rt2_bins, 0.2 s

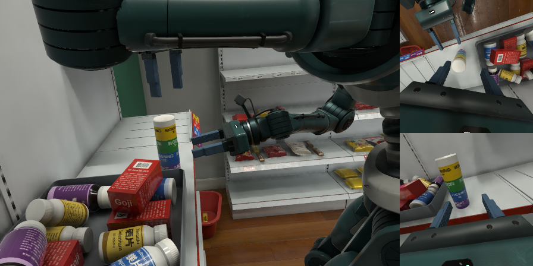R 383 154 935, 76 63 -17, 64 -77 -1, 70. L 384 230 1100, 0 -1 -100, -15 99 -1, 70. Base. Camera -26 646 1202, 59 -73 -34, -80 -60 -8

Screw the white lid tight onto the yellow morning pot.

0 128 107 145 128 128 128 92 118 131 133 128 128 128 93 128 128 128
